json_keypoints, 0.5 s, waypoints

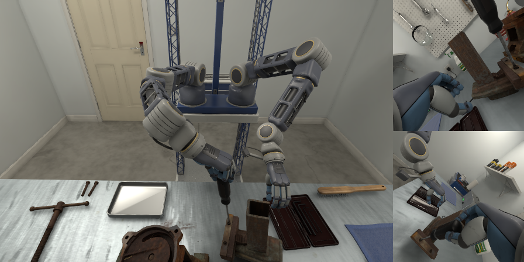R 870 -33 265, 1 20 -98, 27 94 19, 14, tips 13 21 104, 13 58 105, 5 38 53, -9 36 47. L 838 134 131, 42 -7 -90, -90 -9 -42, 30, tips 13 -18 105, 18 -61 105, 3 -60 105, -10 -61 102. Camera 1237 -97 667, -82 -1 -57, -2 100 0
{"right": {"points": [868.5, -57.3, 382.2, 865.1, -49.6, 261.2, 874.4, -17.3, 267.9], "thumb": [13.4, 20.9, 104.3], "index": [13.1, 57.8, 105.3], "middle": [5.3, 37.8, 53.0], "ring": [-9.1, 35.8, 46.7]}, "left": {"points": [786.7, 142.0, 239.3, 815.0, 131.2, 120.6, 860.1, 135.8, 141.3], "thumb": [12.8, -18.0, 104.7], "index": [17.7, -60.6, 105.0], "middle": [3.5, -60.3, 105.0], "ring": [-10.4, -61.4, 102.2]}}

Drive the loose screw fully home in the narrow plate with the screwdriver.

{"right": {"points": [866.6, -56.8, 378.2, 862.8, -39.0, 259.1, 877.2, -25.5, 262.4], "thumb": [17.2, 54.0, 90.2], "index": [18.4, 24.4, 89.4], "middle": [5.3, 37.8, 52.9], "ring": [-9.1, 35.9, 46.6]}, "left": {"points": [786.7, 142.0, 239.3, 814.8, 131.2, 120.5, 860.3, 135.8, 141.5], "thumb": [12.8, -17.6, 103.9], "index": [17.6, -61.4, 105.3], "middle": [3.5, -60.5, 105.0], "ring": [-10.5, -61.6, 102.2]}}
